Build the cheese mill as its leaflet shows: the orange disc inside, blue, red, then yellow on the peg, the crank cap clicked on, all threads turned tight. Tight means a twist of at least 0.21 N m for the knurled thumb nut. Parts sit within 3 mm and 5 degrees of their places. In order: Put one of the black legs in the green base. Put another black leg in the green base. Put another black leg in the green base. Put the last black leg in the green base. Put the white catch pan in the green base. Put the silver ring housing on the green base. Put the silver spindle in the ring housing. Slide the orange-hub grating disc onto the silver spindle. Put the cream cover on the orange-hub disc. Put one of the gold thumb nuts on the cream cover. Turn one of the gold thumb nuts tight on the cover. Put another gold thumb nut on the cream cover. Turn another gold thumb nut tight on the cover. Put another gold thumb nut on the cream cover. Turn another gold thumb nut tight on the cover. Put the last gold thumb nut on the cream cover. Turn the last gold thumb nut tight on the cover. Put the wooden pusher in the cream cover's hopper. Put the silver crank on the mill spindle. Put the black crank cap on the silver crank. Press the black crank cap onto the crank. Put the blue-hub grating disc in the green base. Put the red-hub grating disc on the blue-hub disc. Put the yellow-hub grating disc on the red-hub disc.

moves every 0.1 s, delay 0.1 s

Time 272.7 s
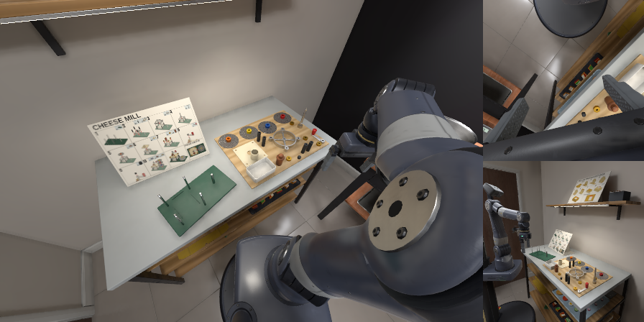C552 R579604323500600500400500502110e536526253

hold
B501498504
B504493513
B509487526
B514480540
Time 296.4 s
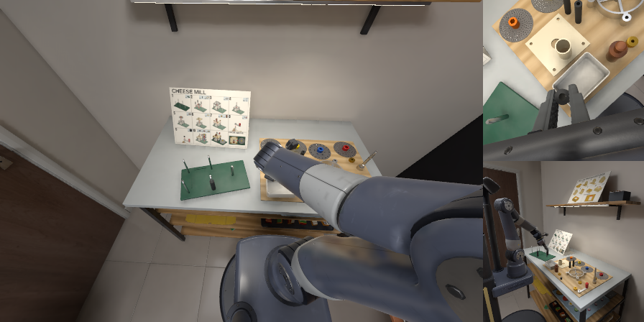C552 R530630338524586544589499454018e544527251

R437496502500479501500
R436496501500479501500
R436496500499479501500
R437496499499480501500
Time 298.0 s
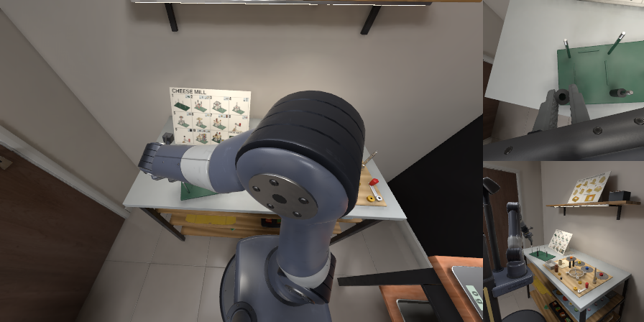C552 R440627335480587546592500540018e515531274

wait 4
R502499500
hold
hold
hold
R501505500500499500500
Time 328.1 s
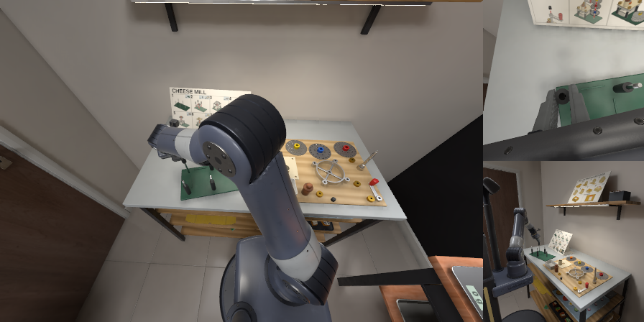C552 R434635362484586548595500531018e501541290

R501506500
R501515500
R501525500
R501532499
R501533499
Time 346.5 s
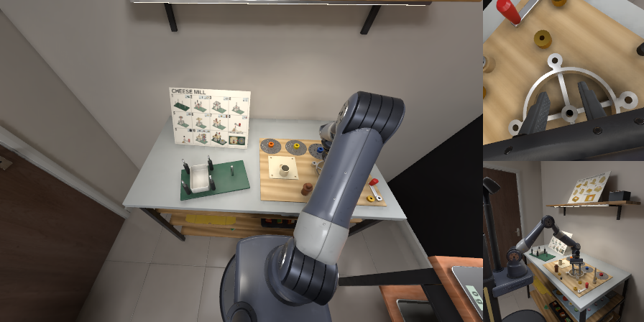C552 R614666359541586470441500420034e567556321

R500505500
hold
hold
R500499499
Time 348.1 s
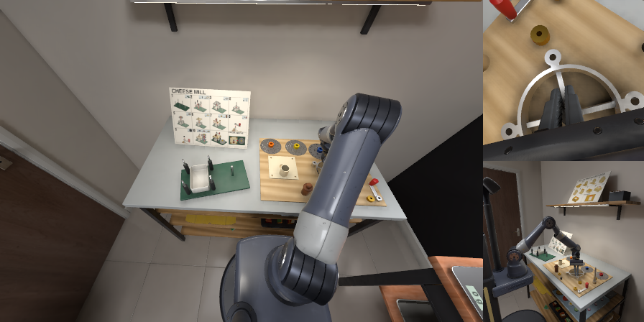C552 R614667359540586470440500420007e567556321

R500481500
R499485500
R499490499
hold
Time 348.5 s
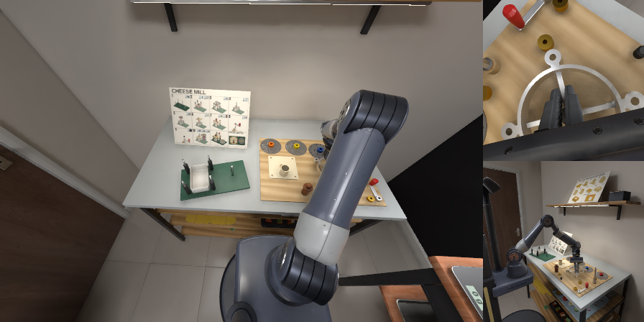C552 R614660359540586470440500420007e566553318

hold
hold
R498489500
R494479500501499500500
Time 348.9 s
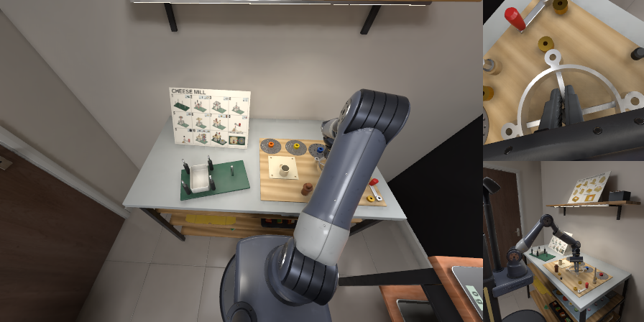C552 R614659358540586469440499420007e566552318

R482474499501497500500
R469473498500494500500
R455476499500490500500
R447482499500487501500
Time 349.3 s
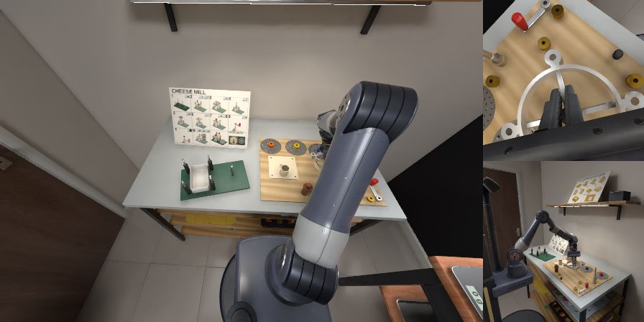C552 R604648359543586473446500416007e559546312

R444489500500485501500
R443493500500484500500
R441494499500482500500
R441494499500481501500
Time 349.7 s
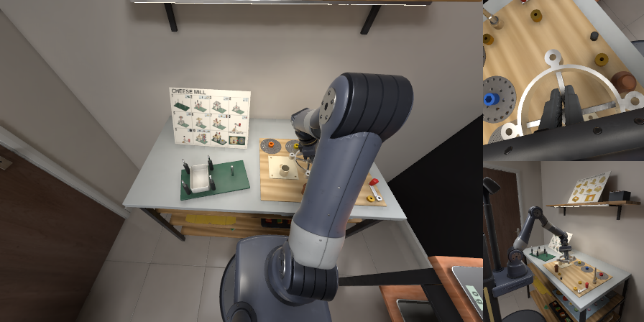C552 R579643358548586484468501405007e546538305

R441494500500480501500
R441494500500479500500
R441494500500479500500
R440494500500479501500
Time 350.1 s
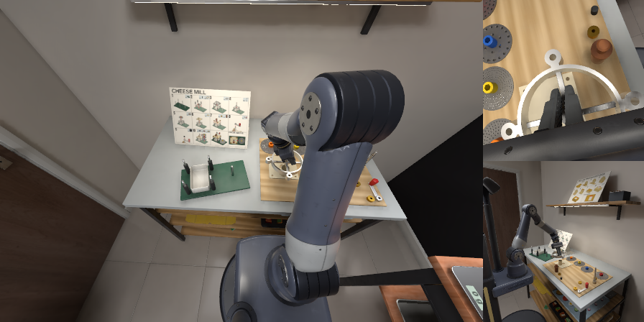C552 R550641358551586502503500400007e533534295

R441494500499478501500
R440494500499478501500
R441495500500479501500
R441494500500478501500
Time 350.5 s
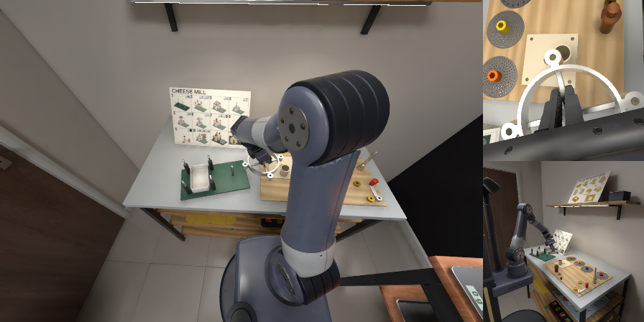C552 R524638358547586517535500406007e525533290

R440494500500478501500
R439494500500479501500
R439494500500480500500
R439493501500481500500
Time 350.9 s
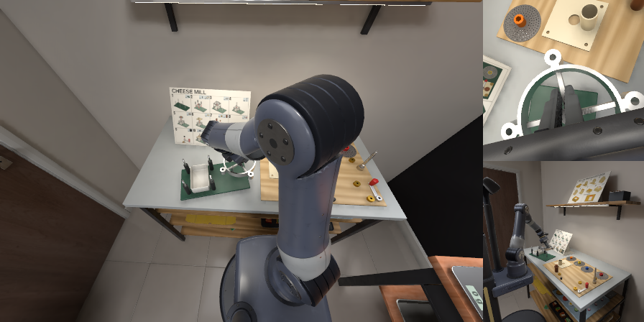C552 R497636357540586531562500422007e517533287

R438494501500482501500
R440495501500483501500
R445496500500486501500
R453498500500489501500
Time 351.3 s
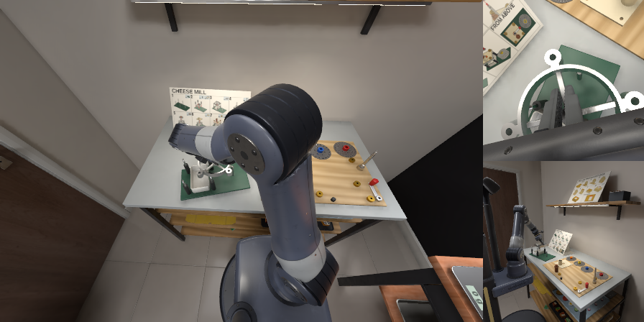C552 R474634357532586539578500438007e510536287

R468504501500493500500
R483508501500496500500
R493506500
hold
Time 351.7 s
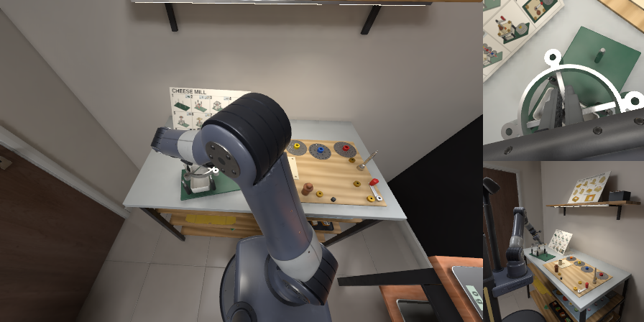C552 R462636357528586542584500446007e502540289

hold
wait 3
R502499500
hold
hold
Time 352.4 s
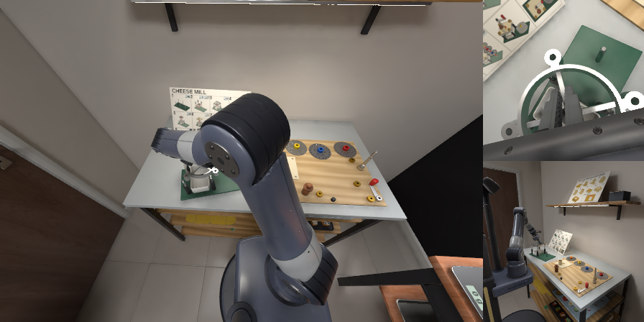C552 R462637357528586542584500446007e502540289

hold
R494497499
R487496499
R486501499
R489508499
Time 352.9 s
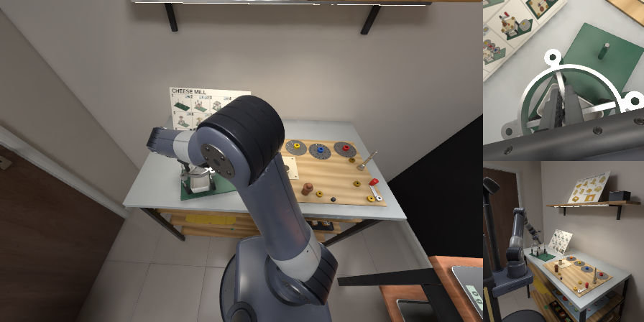C552 R457636357528586542584500446007e500541290

R495510499500500501500
R499509499
R501510499
R501511499
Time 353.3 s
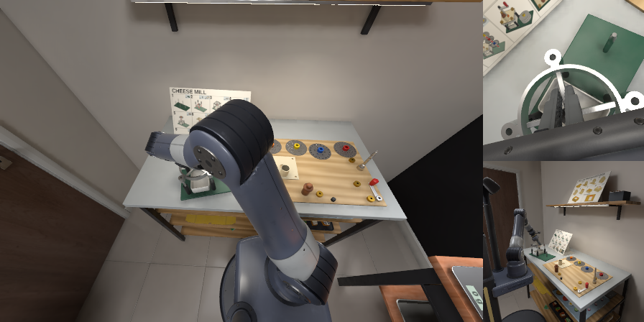C552 R456641357527587542584500445007e498543291

R501510500
R501507500
R501503499
hold
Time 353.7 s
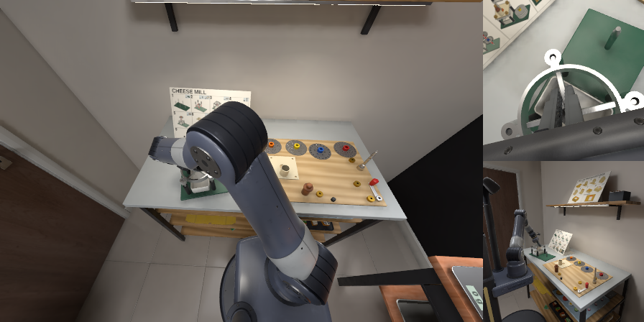C552 R456645357527587542584500445007e496545292

hold
hold
R500505500
R500511500
R500513499
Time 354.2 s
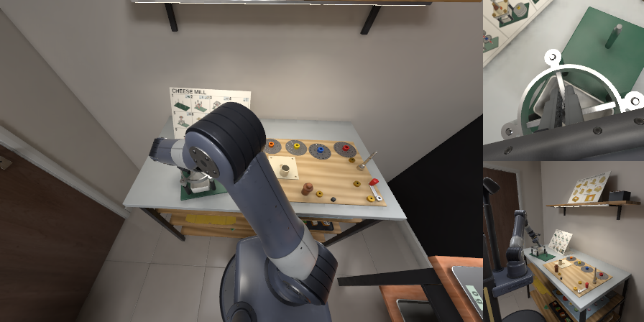C552 R455647357527587542584500445007e495545293

R501510499
hold
hold
R501500499
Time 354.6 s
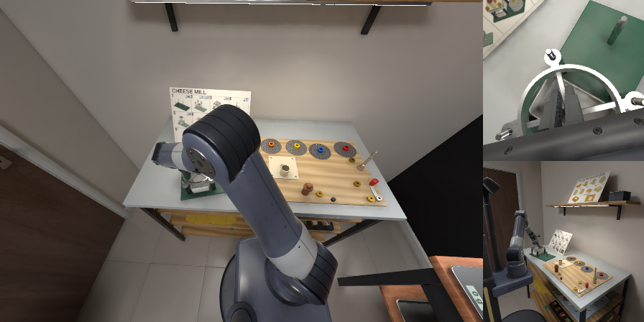C552 R455651357527587542584500445007e494547294

hold
R501500499500500500515
hold
R501500500
hold
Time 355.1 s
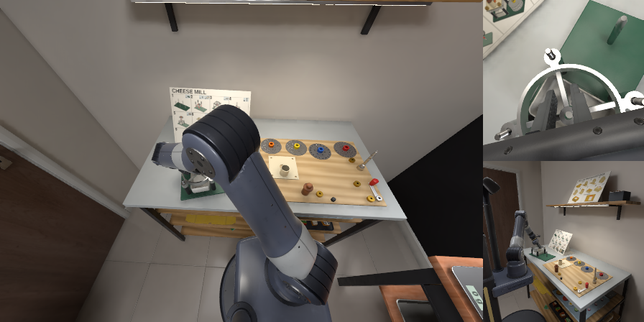C552 R455651357527586542584500445022e494547294

R501498500
R502490499
R505481500
R517476501500501500500
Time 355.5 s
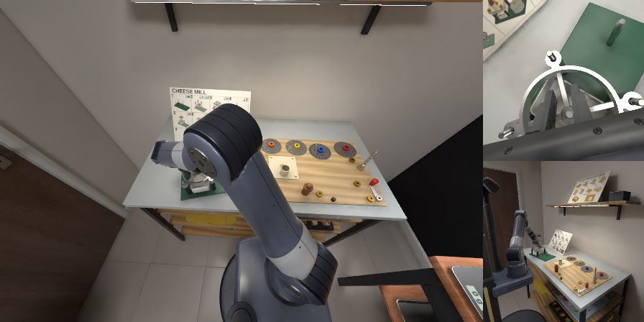C552 R456648357527587542584500446022e494546293

R532477501500502500500
R547483502500502500500
R556491503500503500500
R560494503500504500500
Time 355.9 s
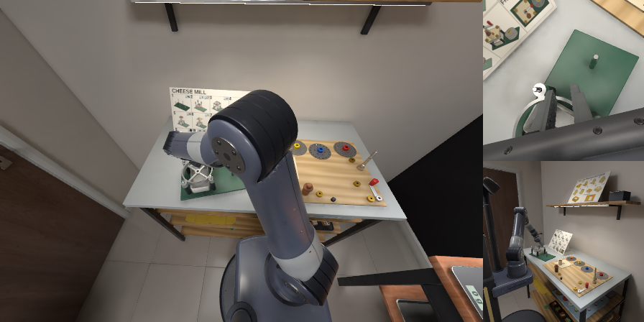C552 R475640358528587541582500443022e508537289

R560495503500503500503
R562495503500503499500
R562495503500504499507
R560496503500505500500
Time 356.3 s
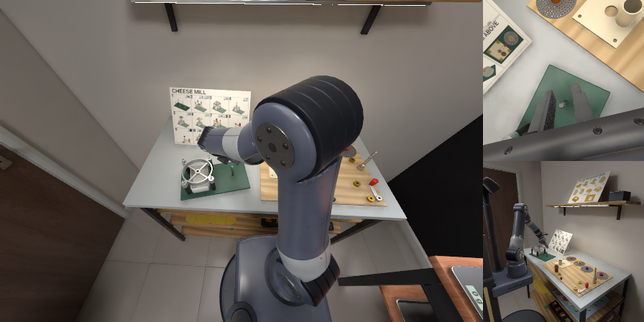C552 R498638360530587540579500439029e519533286

R560496503500505500509
R562495503500505499500
R561495503500505499510
R561495504500505500500
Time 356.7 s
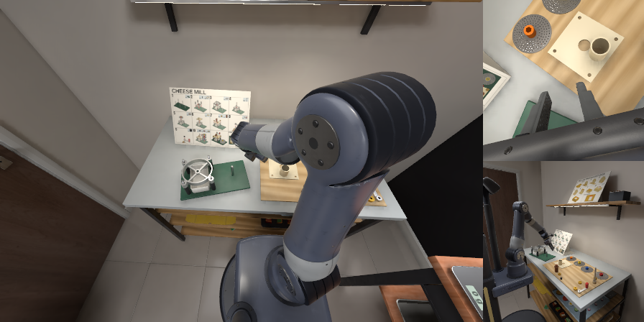C552 R528636362533587537574500433047e532529281

R560496503500504500510
R561496503500505499500
R561495504500505499507
R561495504501505500500
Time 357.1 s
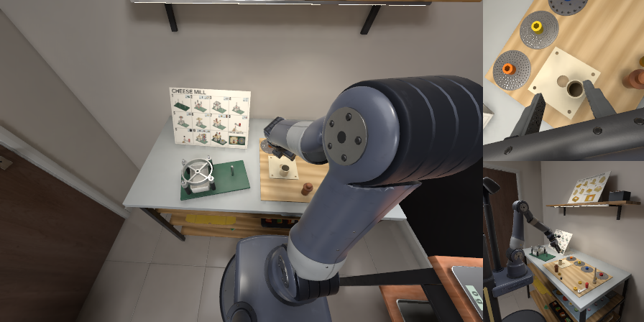C552 R551635364535587535570500428062e537528280

R562495504501505500500
R561495504500505499500
R559495504500505499500
R560495504500505499500
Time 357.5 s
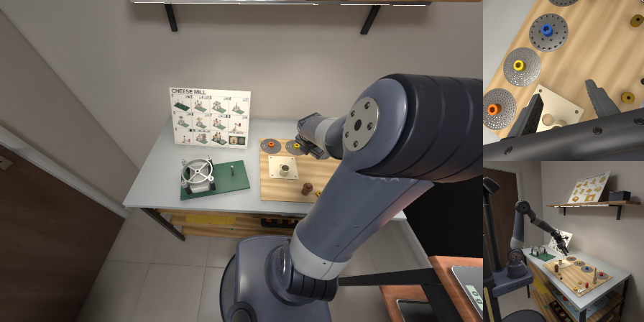C552 R578633366538587532564501423064e543529281

R561496504500504499500
R561496504500504500500
R560495504500505500500
R561495504500505499500
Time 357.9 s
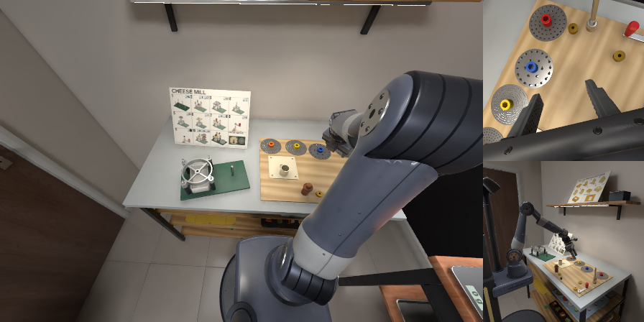C552 R605631368539587530559501419064e552531286

R561496504500504499500
R561496504500503499500
R559496504500503500500
R554496503501503500500
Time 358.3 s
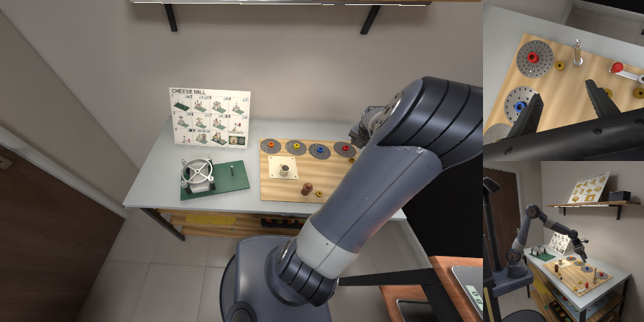C552 R631630370541587527554500416064e563536293

R547496502501503499500
R534497502500502499500
R522498501
R511498501
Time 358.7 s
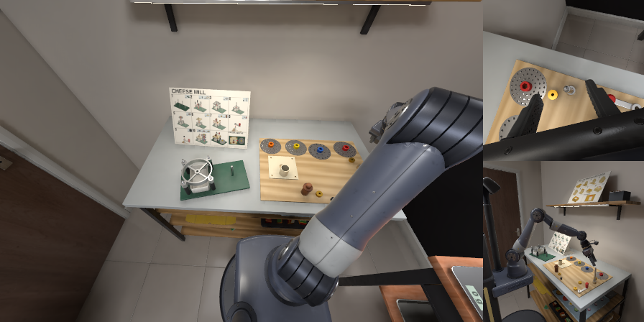C552 R650628371542587526552500414064e573542298

hold
hold
hold
hold
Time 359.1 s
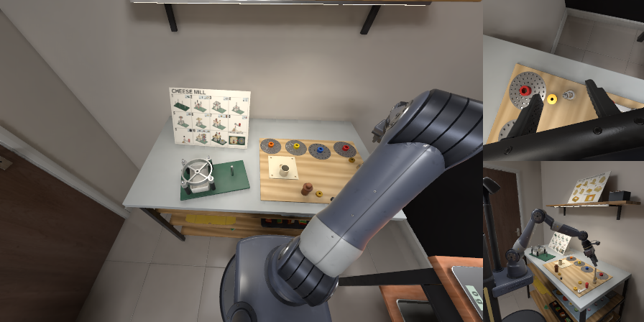C552 R652628371543587526551500414064e575543298

hold
R498499499
hold
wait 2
R500507501500500500465
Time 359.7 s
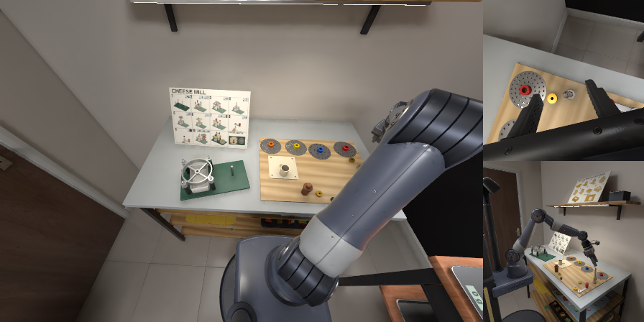C552 R651628371543587526551500414064e575543298

R500516503
R500522503
R500524501
R500525499
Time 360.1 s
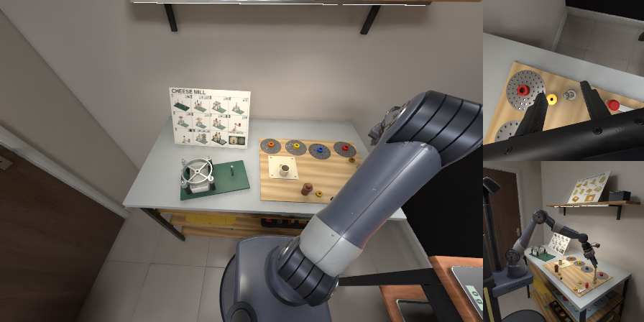C552 R651634372543587526551500414045e577545301

R500525499
R500524499
R499522499
R499516499
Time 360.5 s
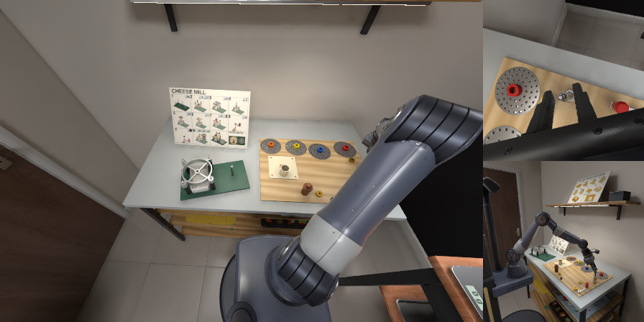C552 R651646372543587526551500414029e580548304

R499510500
R500504500
hold
hold
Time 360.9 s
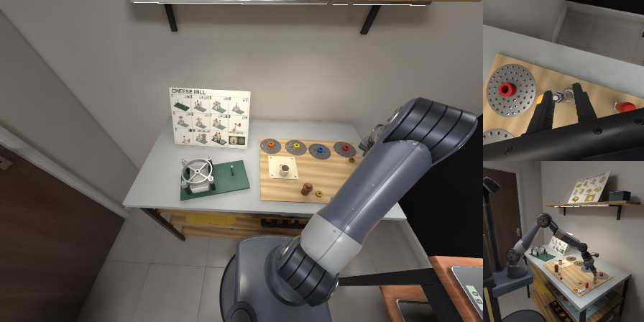C552 R651651372543587526551500414029e581550306

hold
R499499499500500500471
hold
hold
hold
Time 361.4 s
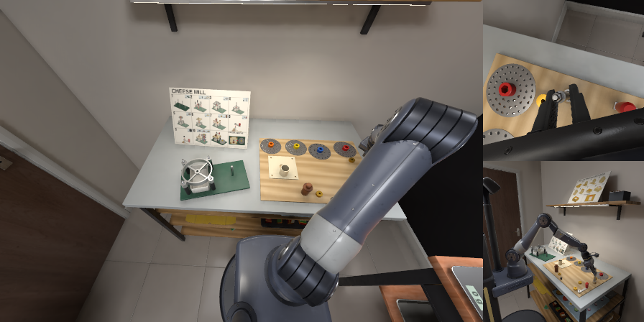C552 R651651372543587526551500414015e581550305

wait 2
R500497499
R500492499
R500487499501499499500
R500485499
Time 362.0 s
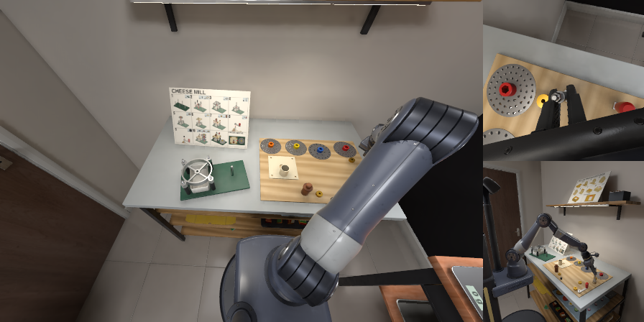C552 R651649372543587526552500414012e580549304

R500484499
R500484500
R499488499
R499494499
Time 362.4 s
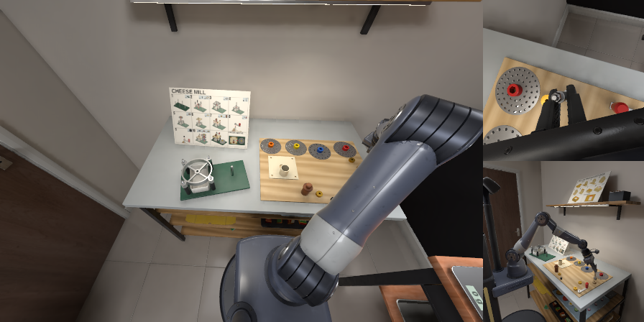C552 R652643372543586527552500415012e579547303

hold
hold
hold
R489498499500499500500
